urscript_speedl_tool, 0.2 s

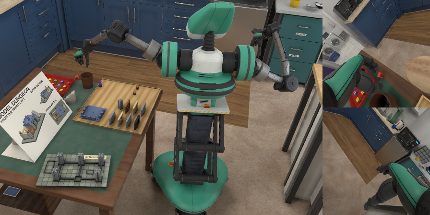R 629 941 1788, 0 100 1, -17 -1 99, 96, tips 15 -12 123, 21 106 124, 4 106 125, -13 107 122, -28 104 102. L -470 1130 1852, 0 100 0, 77 0 -64, 33, tips 15 -23 124, 24 -71 126, 6 -71 126, -10 -40 66, -22 -39 60. Base. Camera 1255, 2 62 78, 100 -4 0

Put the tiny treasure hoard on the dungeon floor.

speedl(in_tool([0.000, 0.000, 0.000, 0.00, 0.00, 0.00]), a=5) # right
rq_move(0) # right
set_thumb([0.000, 0.000, 0.000]) # right
set_index([0.000, 0.000, 0.000]) # right
set_middle([0.000, 0.000, 0.000]) # right
set_ring([0.000, 0.000, 0.000]) # right
set_little([0.000, 0.000, 0.000]) # right
speedl(in_tool([-0.024, -0.059, 0.006, -0.01, 0.00, -0.70]), a=5) # left
rq_move(166) # left
set_thumb([0.000, 0.000, 0.000]) # left
set_index([0.000, 0.000, 0.000]) # left
set_middle([0.000, 0.000, 0.000]) # left
set_ring([0.000, 0.000, 0.000]) # left
set_little([0.000, 0.000, 0.000]) # left
set_base([0.000, 0.000, 0.00])
